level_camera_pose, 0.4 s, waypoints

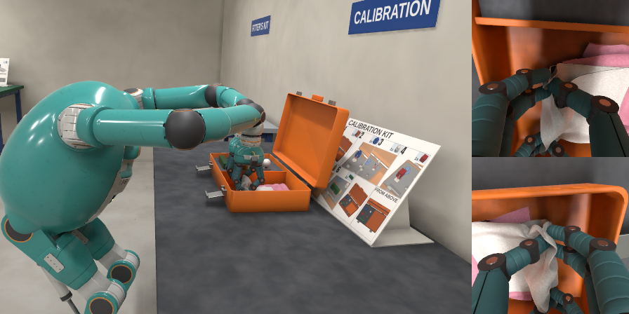R 58 393 1099, -1 100 1, -98 0 -20, 0, tips 0 -8 142, 12 4 144, -12 3 144. L 39 392 1204, -1 100 -1, 98 1 21, 0, tips 0 5 142, 12 -7 143, -12 -6 145. Base. Camera 441, 2 25 97, 100 -7 0
R515598525499600501402500480000t500500500i500500500m500500500 L510598551499600499598501521000t500500500i500500500m500500500 B500500500

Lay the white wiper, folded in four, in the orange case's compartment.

R515598525500600501402500480027t500487503i500517503m500517503 L510598551499600499598501521027t500517503i500487503m500485502
